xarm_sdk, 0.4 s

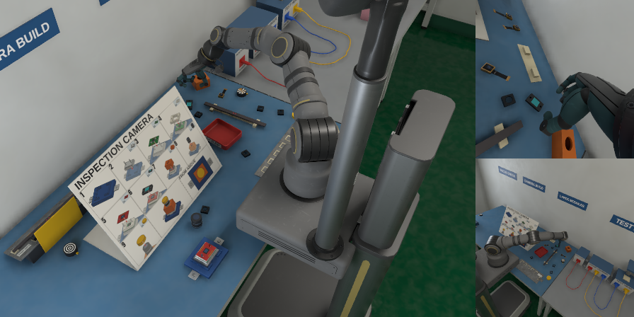R 591 -218 80, 0 0 -100, 85 52 0, 28, tips 13 11 91, 13 67 92, 5 37 62. Base. Camera -176 758 1092, 34 -57 -75, -86 -52 0
arm.set_servo_cartesian([591.3, -218.4, 79.6, -179.8, -0.2, 121.4])
arm.set_gripper_position(296)
arm.move_thumb(12.8, 11.5, 90.9)
arm.move_index(13.3, 67.3, 91.7)
arm.move_middle(5.4, 36.9, 61.9)
base.move(0.0, 0.0, 0.0)

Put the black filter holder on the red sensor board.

arm.set_servo_cartesian([588.4, -218.5, 81.6, -179.9, -0.1, 121.4])
arm.set_gripper_position(299)
arm.move_thumb(13.0, 11.4, 91.0)
arm.move_index(13.2, 67.4, 91.7)
arm.move_middle(5.4, 37.0, 61.9)
base.move(10.4, 0.0, 0.0)
